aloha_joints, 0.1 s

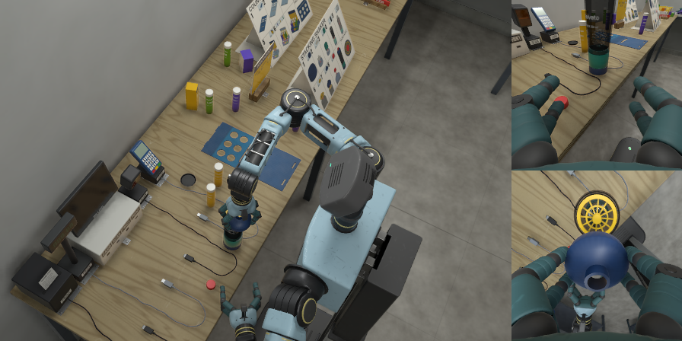R joints 93 22 -91 116 92 -89 -129, 344 -5 275, 1 -1 -100, -73 -68 0, 62, tips 19 -39 130, 19 40 131, -19 37 131, -19 -37 131. L joints -33 71 -42 120 36 29 76, 255 138 104, 57 -78 -25, -81 -59 0, 88, tips 18 52 131, 19 -52 131, -19 -52 131, -19 52 131. Torso joints 860. Base. Camera 31 694 1737, 20 -51 -84, -88 -47 7
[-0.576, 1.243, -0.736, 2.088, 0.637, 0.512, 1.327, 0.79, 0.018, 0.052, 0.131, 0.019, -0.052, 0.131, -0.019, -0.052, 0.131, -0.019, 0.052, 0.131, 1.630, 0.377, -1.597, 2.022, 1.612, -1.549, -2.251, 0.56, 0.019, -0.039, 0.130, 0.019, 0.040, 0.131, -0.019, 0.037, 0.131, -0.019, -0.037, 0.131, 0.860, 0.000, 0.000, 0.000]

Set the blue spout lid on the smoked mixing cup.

[-0.563, 1.190, -0.735, 2.085, 0.638, 0.482, 1.305, 0.78, 0.018, 0.051, 0.131, 0.019, -0.051, 0.131, -0.019, -0.051, 0.131, -0.019, 0.052, 0.131, 1.631, 0.389, -1.589, 2.030, 1.618, -1.548, -2.254, 0.43, 0.018, -0.005, 0.121, 0.023, -0.013, 0.108, -0.016, -0.015, 0.106, -0.015, 0.014, 0.108, 0.860, 0.000, 0.000, 0.000]
